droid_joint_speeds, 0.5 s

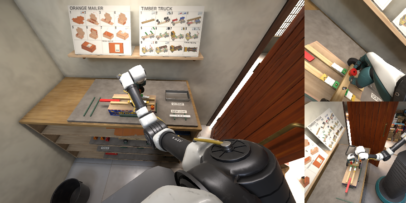R joints 40 1 80 -15 -87 25, 614 -285 187, 0 1 -100, 87 -49 0, 17, tips 15 25 124, 15 68 125, 6 44 69, -10 42 61, -22 40 55. Torso joints 445. Base. Head -33 46. Camera 61 -46 689, 59 -37 -72, -54 -84 0

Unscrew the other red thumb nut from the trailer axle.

[0.49, -0.16, -1.06, -0.70, -0.48, 1.87, 0.90, 0.001, 0.010, 0.000, 0.000, -0.007, 0.000, 0.000, -0.003, 0.006, 0.000, -0.001, 0.007, 0.001, -0.002, 0.006, 0.000, 0.000, 0.000, 0.000, 0.00, 0.00]
